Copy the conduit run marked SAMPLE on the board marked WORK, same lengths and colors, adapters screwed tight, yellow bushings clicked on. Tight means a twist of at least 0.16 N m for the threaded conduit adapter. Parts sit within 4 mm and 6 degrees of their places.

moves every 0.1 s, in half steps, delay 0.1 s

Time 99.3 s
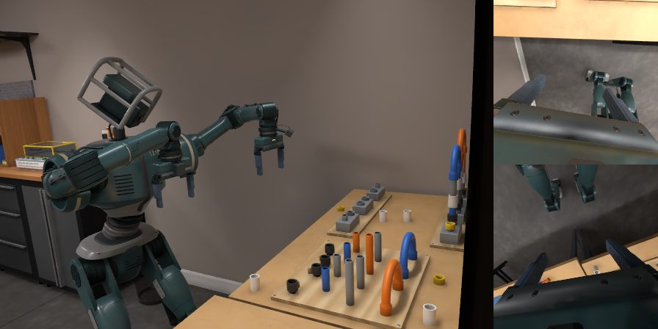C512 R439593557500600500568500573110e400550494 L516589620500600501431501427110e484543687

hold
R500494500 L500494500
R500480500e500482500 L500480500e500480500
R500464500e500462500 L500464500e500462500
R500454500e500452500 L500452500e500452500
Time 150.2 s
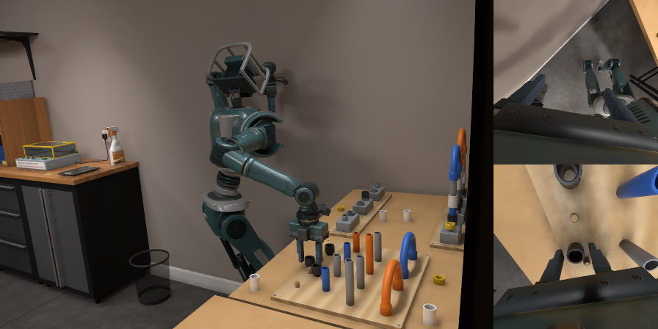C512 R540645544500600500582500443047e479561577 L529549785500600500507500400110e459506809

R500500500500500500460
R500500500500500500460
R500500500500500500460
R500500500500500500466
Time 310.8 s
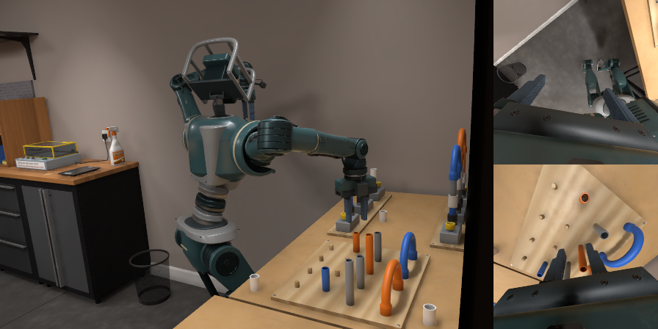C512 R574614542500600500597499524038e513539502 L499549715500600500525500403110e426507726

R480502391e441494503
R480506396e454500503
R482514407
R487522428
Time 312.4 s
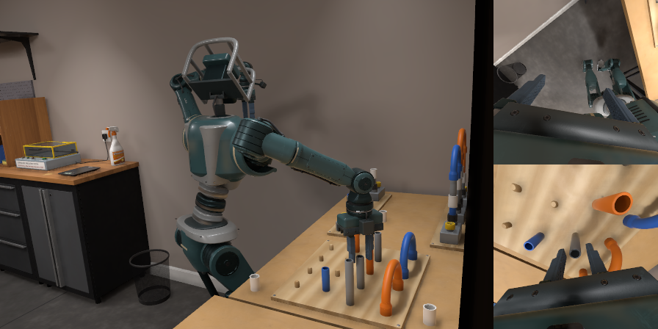C512 R569630510500600500597500524038e503540501 L499549715500600500525500403110e426507726

R500512500e499508497
R500504500
hold
hold
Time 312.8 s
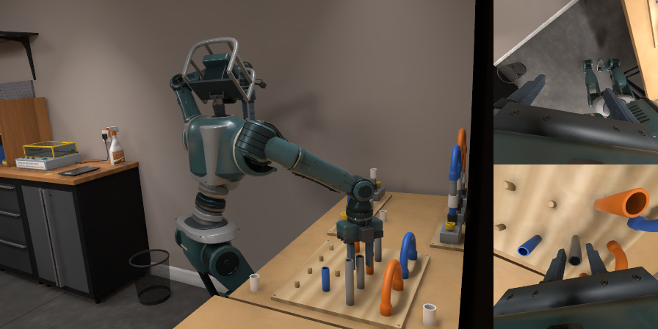C512 R569634510500600500597500524038e504542501 L499549715500600500525500403110e426507726

R500500500500500500462
hold
hold
hold
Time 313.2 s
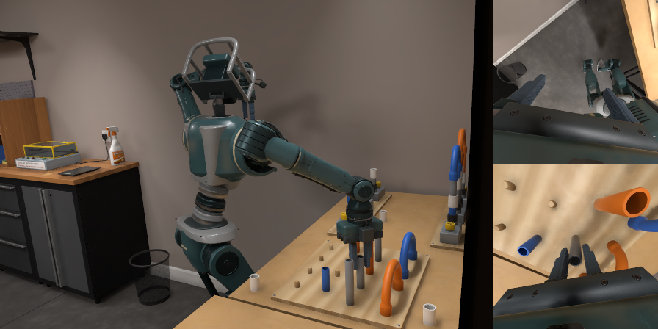C512 R569634510500600500597500524022e504542501 L499549715500600500525500403110e426507726

hold
hold
R500494500
R500472500
R505446504
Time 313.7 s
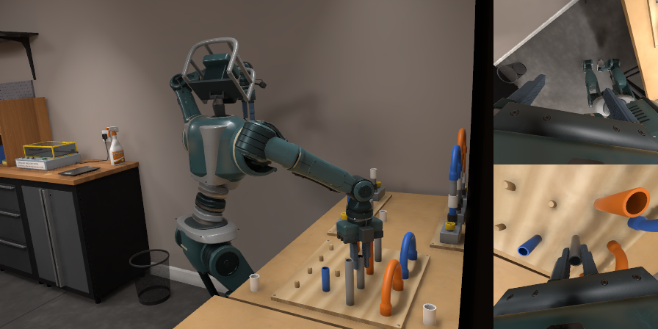C512 R569634509500600500597500524020e504541501 L499549715500600500525500403110e426507726

R524430516
R549428530
R570442547e552512494
R580460559
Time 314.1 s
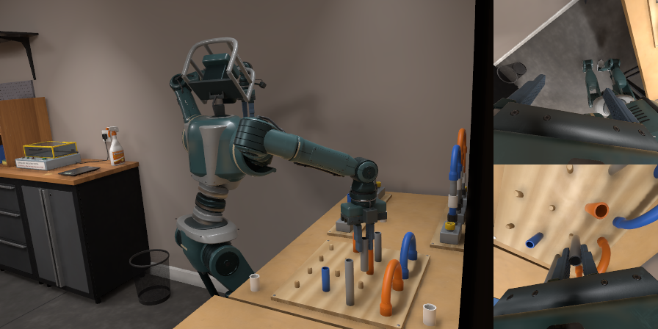C512 R574620513500600500597500524020e504539502 L499549715500600500525500403110e426507726

R583474569
R578482575
R571486583
R564490589
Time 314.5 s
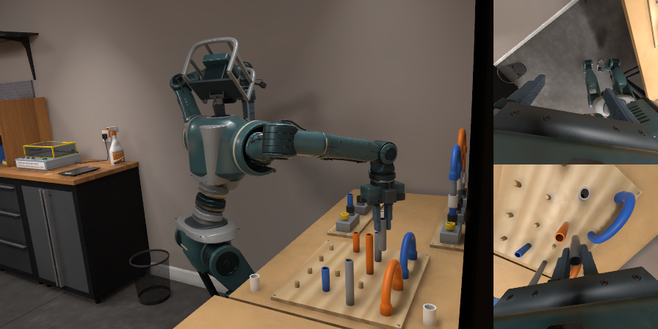C512 R590614526499600500597501524020e521544501 L499549715500600500525500403110e426506726

R557492595
R552492598
R544492601
R539494605
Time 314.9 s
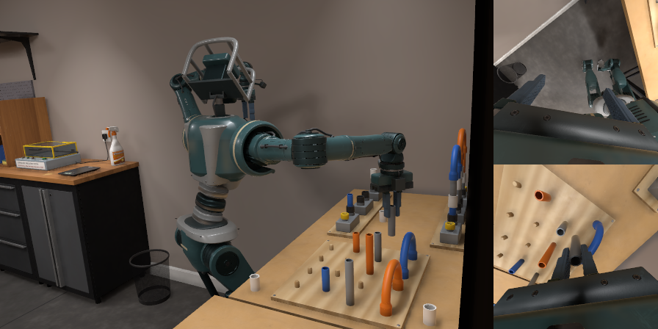C512 R602612546499600500597501524020e539552505 L499549715500600500525500403110e426506726

R531494607
R526494609
R520492609
R516492609e567534565
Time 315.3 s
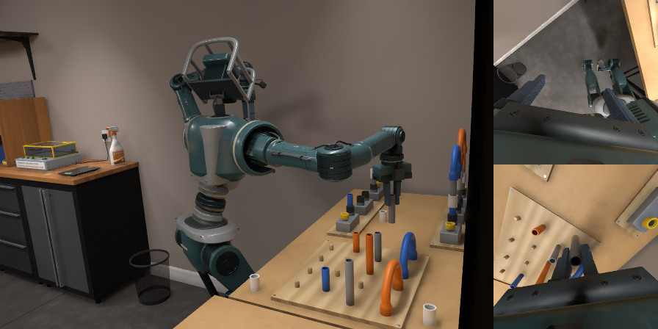C512 R609610568499600500597501524020e556563515 L499549715500600500525500403110e426506726

R511494609
R507494610
R502494610
R500492611501500498500
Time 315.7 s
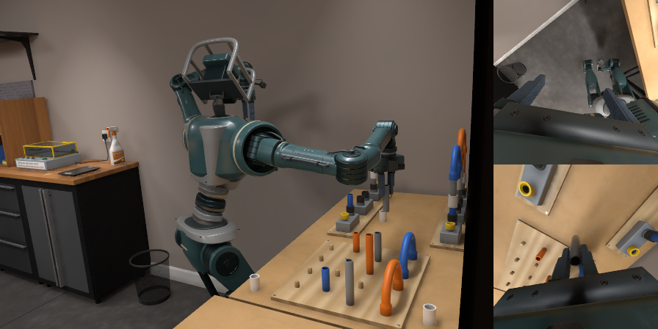C512 R611608591499600500597501524020e570570531 L499549715500600500525500403110e426507726

R495494612e543504583
R493494611e538490584
R491492610e534480584
R490492610e529478586
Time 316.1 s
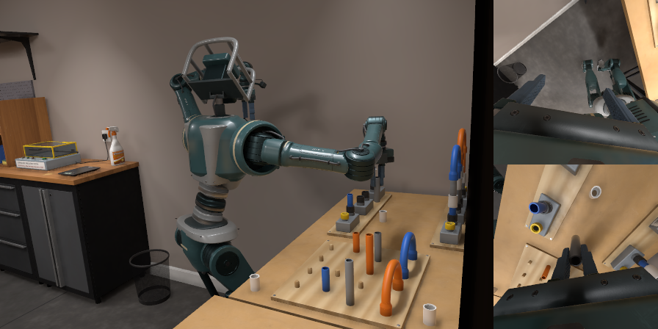C512 R610607615500600499597500524020e580571549 L499549715500600500525500403110e426506726

R488492609
R484496607
R483502599
R484510584
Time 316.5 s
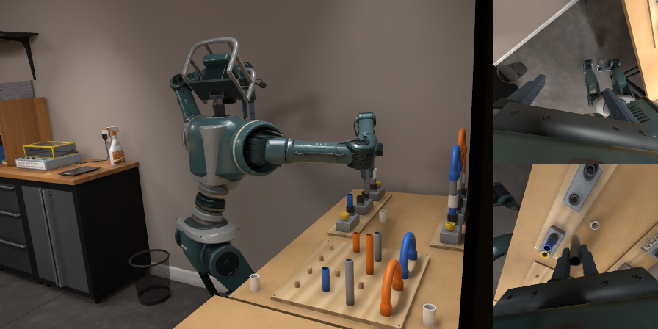C512 R608605638500600499597501524020e585568568 L499549715500600500525500403110e426507726

R491516557
R495518530
R498514510
R499508502
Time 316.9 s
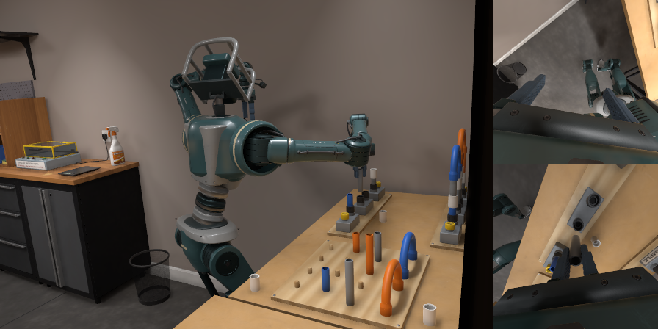C512 R605608651500600500597500524020e585569580 L499549716500600500525500403110e426507726

hold
hold
R500500500
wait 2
R504508512
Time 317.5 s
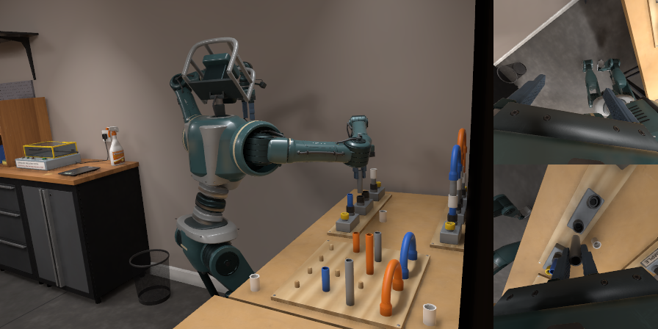C512 R605609651500600500597500524020e585569580 L499549715500600500525500403110e426507726

R508516524
R507518526
R507514522
R503510514
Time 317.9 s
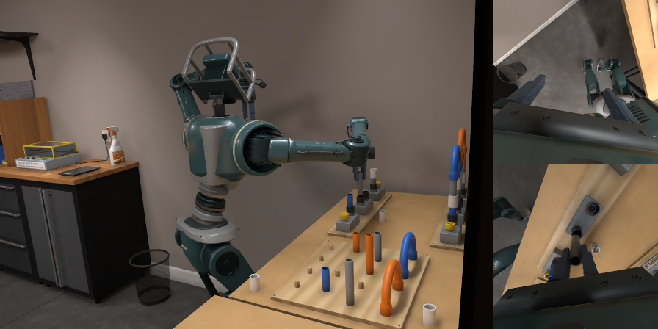C512 R606612655500600500597501524020e584570584 L499549716500600500525500403110e426507726

R502510507
R501516503
R502520501
R500514500
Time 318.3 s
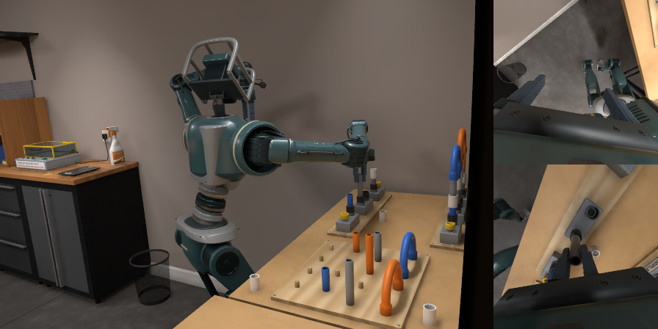C512 R607615657500600500597500524020e584571586 L499549715500600500525500403110e426507726

hold
hold
R500512500
R500522500
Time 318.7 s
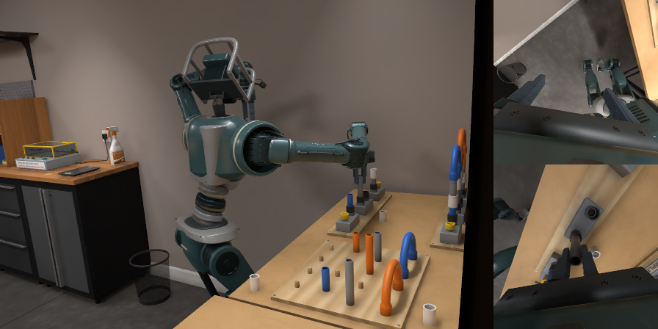C512 R607616657500600500597500524020e584572586 L499549715500600500525500403110e426507726

R500522500
R500512500
R500506500
hold
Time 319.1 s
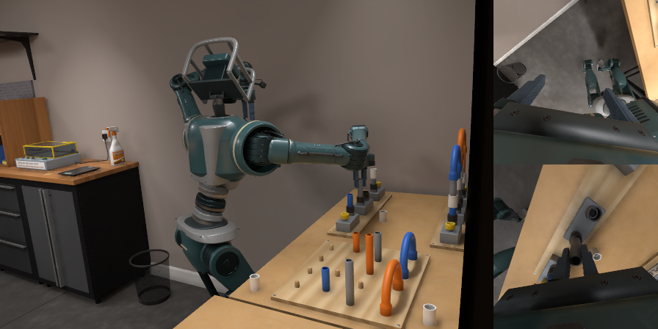C512 R607620657500600500597500524020e584573586 L499549715500600500525500403110e426507726

hold
R500500500
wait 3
R500500500500500500518
hold
hold
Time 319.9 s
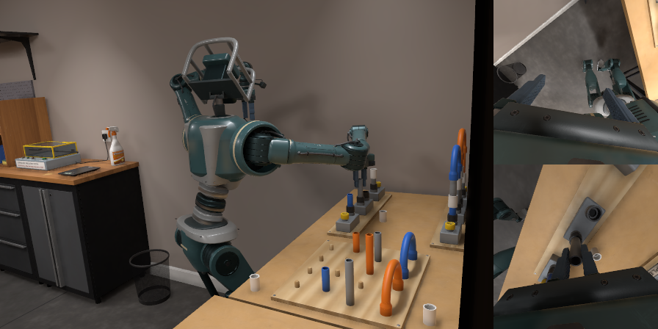C512 R607620657500600500597500524026e584573585 L499549715500600500525500403110e426507726

hold
R500490500
R500466500
R497444492
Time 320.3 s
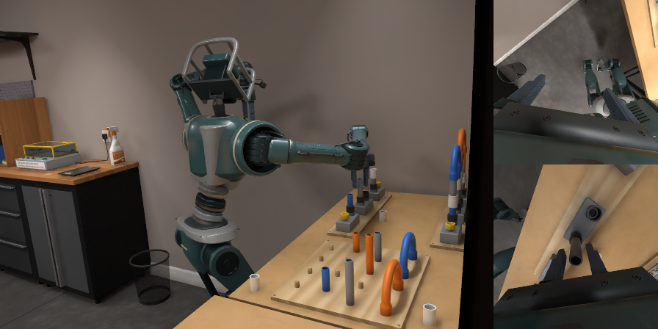C512 R607619657500600500597500524038e584573585 L499549715500600500525500403110e426507726

R491434469
R483440440
R474466413e504474407
R467492397
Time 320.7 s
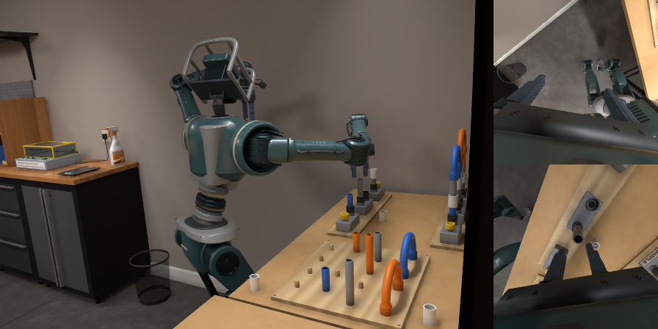C512 R605607650500600500597500524038e585568579 L499549716500600500525500403110e426507726

R466504390
R466504390
R466504390
R466502390
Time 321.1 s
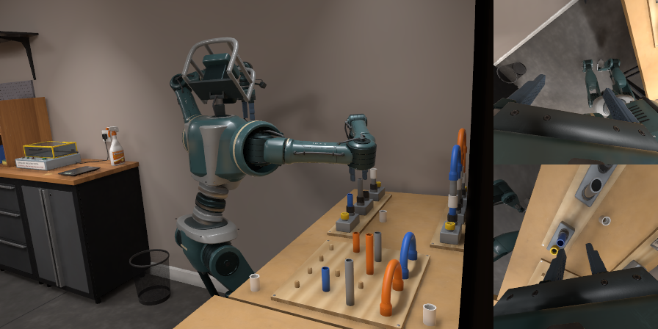C512 R598606628501600500597499524038e582567556 L499549715500600500525500403110e426507726

R464504389
R466504390
R466504390
R466502390
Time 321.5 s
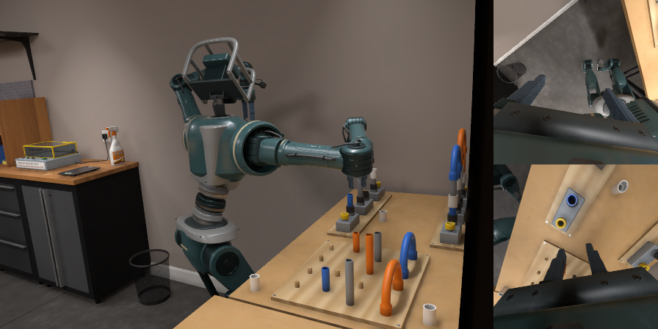C512 R591606605501600500597499524038e572565533 L499549715500600500525500403110e426507726

R466502390
R466502390
R466502390
R466502390
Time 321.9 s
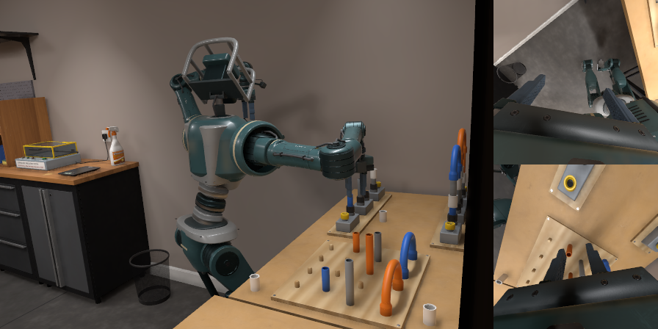C512 R584607582501600500597499524038e554560513 L499549715500600500525500403110e426507726

R466502390
R466502390
R466502390
R466502390e384476485
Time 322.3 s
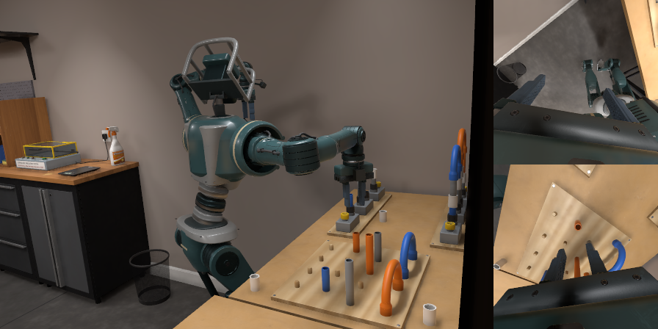C512 R577607559500600500597500524038e528552501 L499549715500600500525500403110e426507726

R467502391499500502500e393484493
R467502391e399490499
R466502390e410494506
R465502392
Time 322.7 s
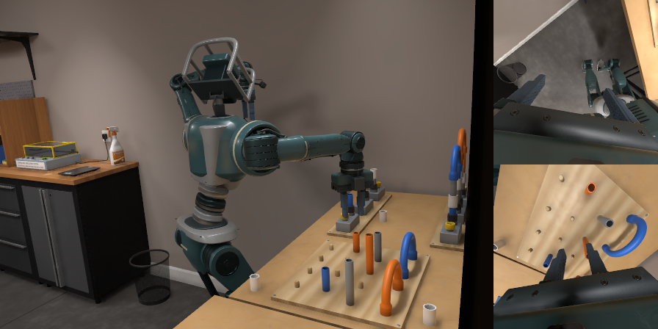C512 R570608536500600500597500524038e504548499 L499549715500600500525500403110e426507726

R465502392
R466502390
R466502390e454504512
R468506395e464508510
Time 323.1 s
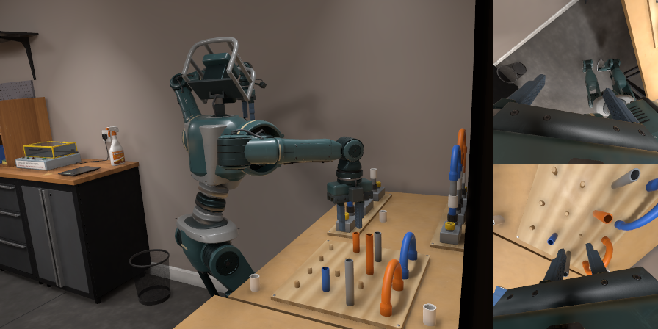C512 R563609513500600500597500524038e489547502 L499549715500600500525500403110e426506726

R470514407e474510507
R476518424
R486522454
R493520478
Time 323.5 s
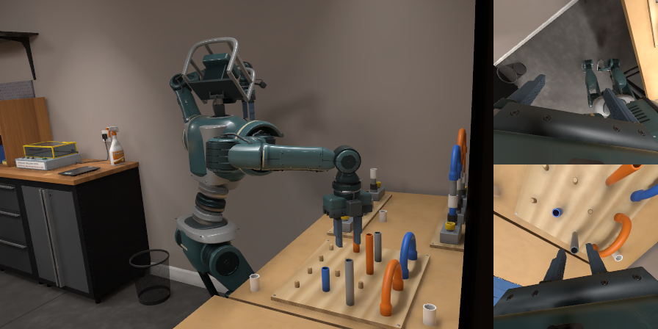C512 R557611493500600501597500524038e482549503 L499549715500600500525500403110e426506726

R498512493
R499504497
R500502500
hold
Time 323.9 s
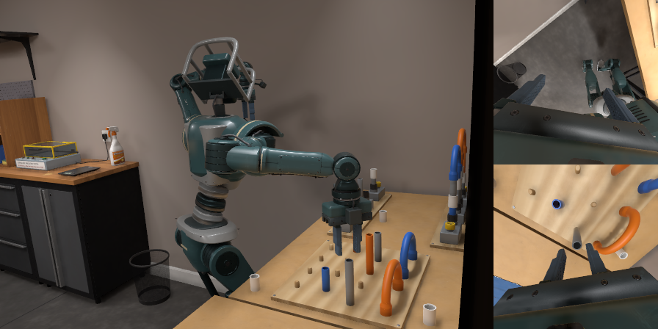C512 R556614490500600500597500524038e482550503 L499549715500600500525500403110e426506726

hold
hold
R504518501
R506538502
